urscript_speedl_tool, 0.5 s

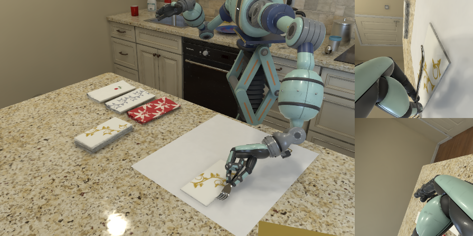R -44 275 1556, 3 -7 -100, -96 27 -5, 96, tips 15 -12 123, 21 106 124, 4 106 125, -13 107 122. L 150 604 694, -49 61 -62, 84 14 -53, 0, tips 15 -37 124, 17 -55 126, 7 -44 65, -10 -43 58. Camera 638, -1 49 87, 100 1 0

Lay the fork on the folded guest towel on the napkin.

speedl(in_tool([0.000, 0.000, 0.000, 0.00, 0.00, 0.00]), a=5) # right
rq_move(0) # right
set_thumb([0.000, 0.000, 0.000]) # right
set_index([0.000, 0.000, 0.000]) # right
set_middle([0.000, 0.000, 0.000]) # right
set_ring([0.000, 0.000, 0.000]) # right
speedl(in_tool([0.002, -0.058, 0.003, 0.14, -0.06, 0.16]), a=5) # left
rq_move(255) # left
set_thumb([0.000, 0.000, 0.000]) # left
set_index([0.000, 0.000, 0.000]) # left
set_middle([0.000, 0.000, 0.000]) # left
set_ring([0.000, 0.000, 0.000]) # left
